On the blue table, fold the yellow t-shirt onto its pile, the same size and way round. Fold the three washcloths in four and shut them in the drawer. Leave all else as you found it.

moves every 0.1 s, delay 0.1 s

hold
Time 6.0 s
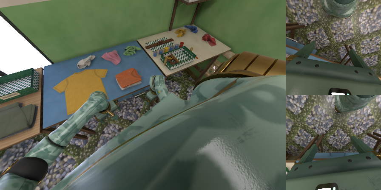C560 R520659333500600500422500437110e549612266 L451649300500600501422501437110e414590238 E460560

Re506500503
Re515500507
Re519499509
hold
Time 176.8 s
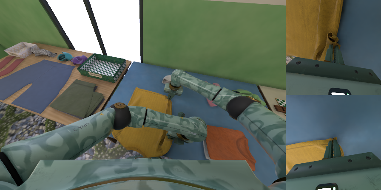C555 R550645350500600501595500469004e592577292 L540645282481598506593520470007e479579287 E500554

R500506499499500500495 L500502500500500500495e495528477
hold
R500500500500500500500 L501500501500500500500
hold
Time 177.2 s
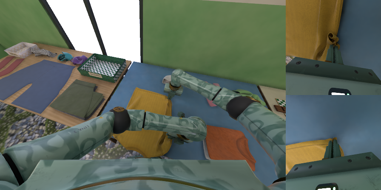C555 R550645350500600501595500469003e592577292 L540645283481598506593520470003e478582284 E500554

hold
hold
R500501500
L500499500499500498500
R500499500 L498496499498500493500
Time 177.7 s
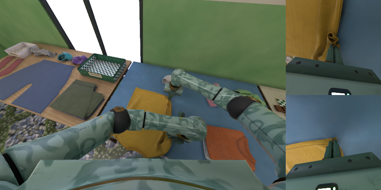C555 R550645350500600501595500469003e592577292 L540645283481598506593520470003e478582284 E500554

R500498500 L495492499497500489500
R500496500501500499500 L494486499496500489500
R500495499 L495483499497500491500
R500495499 L496484499498500495500
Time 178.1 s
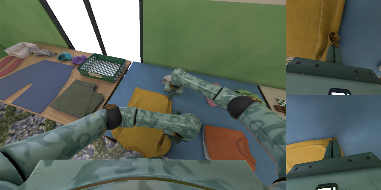C555 R550644350500600501595500469003e593577292 L538641282494600502595506469003e469584288 E500554

R499495500500500499500 L495484499499500497500
R498494501501500498500 L493480499499500497500
R497493501501500497500 L490476500498500496500
R497492501500500496500 L487476501498500495500
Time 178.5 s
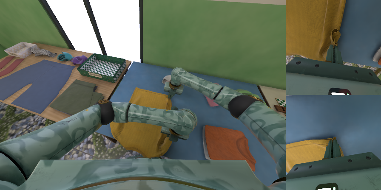C555 R549642350502600502595499469003e593576292 L536633282502600500595499469003e463582292 E500554

R495493502500500496500 L483480502498500495500e475499508
R494495502501500495500 L480486504497500494500
R494498502501500494500 L477493505497500493500
R492499502500500493500 L475499506497500492500
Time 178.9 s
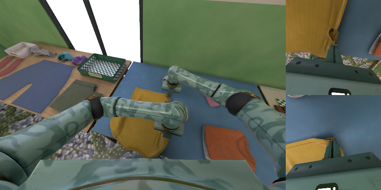C555 R548639351508600503595493469003e590574295 L529624283510599497595489469003e452581296 E500554

R492500502500500493500 L475502507497500492500
R492500502500500493500 L475504507497500493500
R492500502500500493500 L476507507497500493500
R493501502500500492500 L477509507498500492500
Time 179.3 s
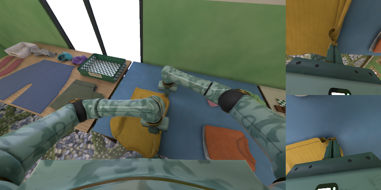C555 R544639352518598503594484469003e583574298 L518624286522597493593477470003e435586294 E500554

R494502502500500492500 L478512507498500492500e465515477
R495503502499500493500 L481516506497500492500
R496504501499500494500 L483519505498500493500
R497504501499500495500 L485521505498500493500
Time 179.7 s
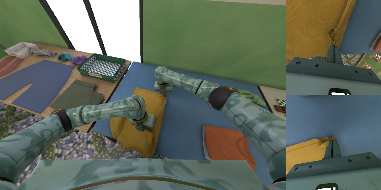C555 R542640353529596502591473469003e575573300 L508630290533594489589465471003e420591285 E500554

R497504500499500495500 L488520504498500494500
R498503500500500496500 L492515503499500496500
R499502500500500498500 L496509502500500497500
hold
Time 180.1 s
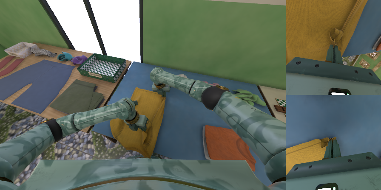C555 R540642354536593501589466469003e569574301 L503638292541590486586457472003e412595277 E500554

hold
hold
hold
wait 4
R501496499
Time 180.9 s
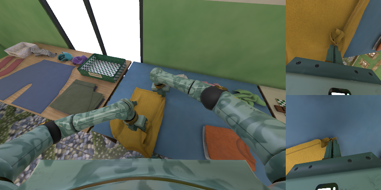C555 R540642354536593501589466469003e568574301 L502639292542590487585456472003e411595276 E500554

R502491499
R501487500
R500485500499500499500 L500500499
R495489502499500495500 L500501499
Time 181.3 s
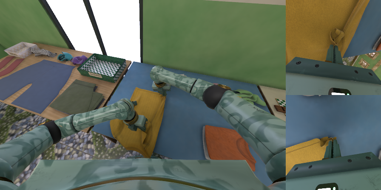C555 R540638354536593501589466469003e570573302 L502639292542590487585456472003e411595276 E500554

R489495505498500492500 L500502500
R485500505497501491500 L499503500
R486503505498501491500 L499503500
R489507504499500492500 L499503500
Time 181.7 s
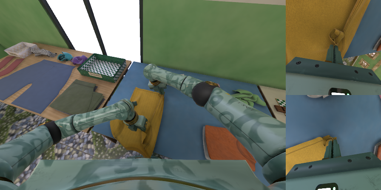C555 R535637356547588496583454470003e553570303 L502640292542590486585456472003e411595276 E500554

R491511503499500494500
R494510502499500496500 L500501499
R497506501500499498500 L500501499
R499502501501499499500
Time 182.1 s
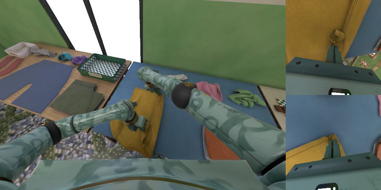C555 R533640356553585494580448471003e538568300 L502641292542590487585456472003e411596276 E500554

hold
hold
hold
hold
R503504498500500503500 L500500500500500501500
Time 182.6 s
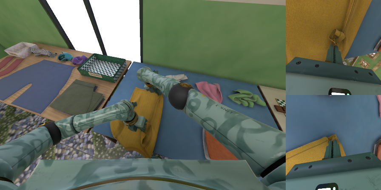C555 R532641357553585495580448471003e535568300 L502641292542590487585456472003e411596275 E500554

R507504497502500507500 L500500500500500502500
R511503497503500508500 L501500500501500502500
R511501496502500508515e543511501 L501500499501500502514
R504501497501500505509 L498500499500500501509
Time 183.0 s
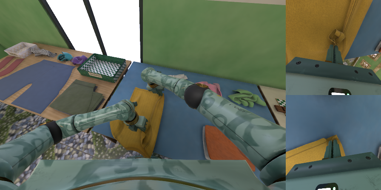C555 R535642356545589498585456469003e551572302 L502641292539591487586459472003e411595276 E500554

R499500500500500502512 L496500501500500500515
R494500502500500502500 L493500503501500502500
R490500502501500505500 L491500503501500504500
R489501504502499507500 L489500504502500507500
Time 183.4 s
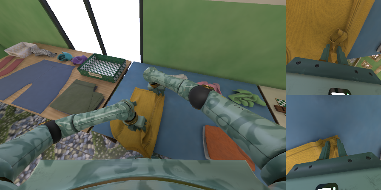C555 R535642356541591499587461469024e556573302 L500641293537592488588461471024e411595277 E500554

R488501505503499509500 L487499505503500509500
R486500505503500510500 L485499505503500510500
R486499505503500510500 L485499506503500510500
R486497505504499510500 L485497506504500510500
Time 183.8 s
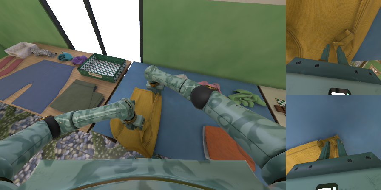C555 R529642358528596503591474469024e558573302 L494641295525597492592474470024e411592280 E500554

R485496504504499510500 L484496505503500511500
R486493504503500510500 L484493505503500510500
R487488504503500510500 L486488505503500509500
R488480502503499509500 L487479504503500509500e502486515
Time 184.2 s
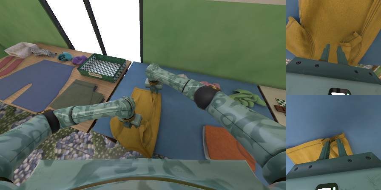C555 R523640360513599508594490468024e562574302 L487639298510599497595489469024e411588284 E500554

R491473500502499508504 L487471503502500509504e501480518
R493472498501500505500 L487469502
R494476498 L487473501500500502500
R496486499 L492484501
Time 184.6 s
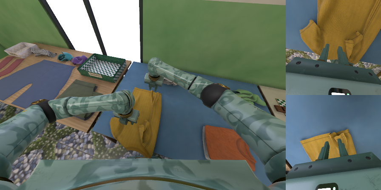C555 R519629360504599512595500469028e567572302 L481627299501600500595499469028e410580291 E500554

R499495499 L497494500
hold
hold
hold
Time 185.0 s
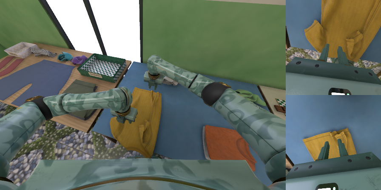C555 R518627360504599511595500469028e568570303 L480625299500600500595500469028e408577292 E500554

hold
R504502499500500500497 L495500502
R509504497499500501500 L488500505
R513508496498500501500 L480502508
R514512496498500501493 L475503510
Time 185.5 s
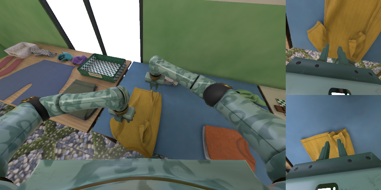C555 R521628360503599510595500469025e570571302 L476625301500600500595500469028e406576291 E500554

R512514497498500501500 L473505510
R509516497498500500500 L472507509
R507517498498500500500 L473509508
R504518499498500501500 L474510508e483503482
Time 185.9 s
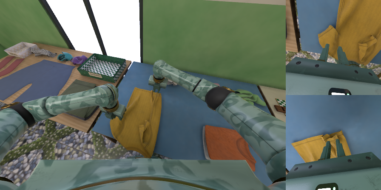C555 R526635358503600507595500469018e573574301 L464628305500600500595500469028e396575285 E500554

R502514500 L481508506
R501508500499500500500 L488505503
R500503500 L495502501
hold
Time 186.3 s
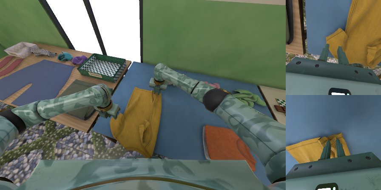C555 R527641358502600504595500469018e571576300 L457631308500600500595500469028e390576279 E500554

L500500500
hold
R500500500
R500504500
R499507500
R499506499
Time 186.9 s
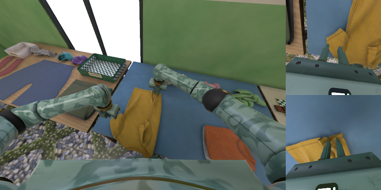C555 R526641359502600505595500469018e570576300 L457631308500600500595500469028e390576279 E500554

R500504499
R500503499
R500502500500500500495
R501501500
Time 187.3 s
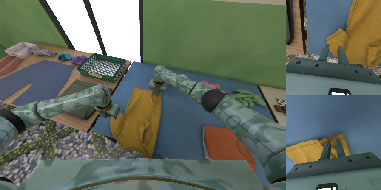C555 R526644358502600505595500469018e569577299 L457631308500600500595500469028e390576279 E500554

R501500499500500500497
R502500499
R502500499500500500497
R502500499
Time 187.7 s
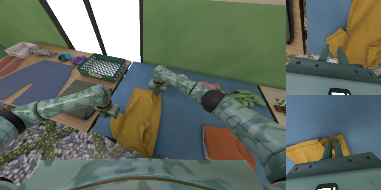C555 R527644358502600505595500469010e570577299 L457631308500600500595500469028e390576279 E500554

R502501499500500500495
hold
R501500499
hold
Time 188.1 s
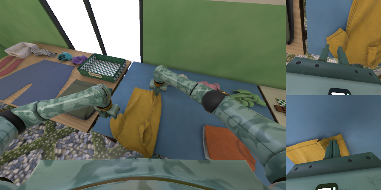C555 R527644358502600505595500469001e570577299 L457631308500600500595500469028e390576279 E500554

R501500500
R501500500
hold
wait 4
R501496499501500501500
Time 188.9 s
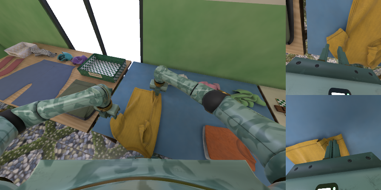C555 R527644358502600504595500469001e571577299 L457631308500600500595500469028e390576279 E500554

R503490499501500502500
R505485499501500503500
R508482498501500504500
R511483496501500504500
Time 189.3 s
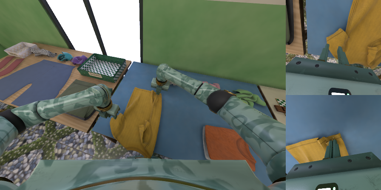C555 R529639358498600506595504469001e575576298 L457631308500600500595500469028e390576279 E500554

R514485495501500504500
R516488495501500504500
R517490495500500503500
R519493494500500503500
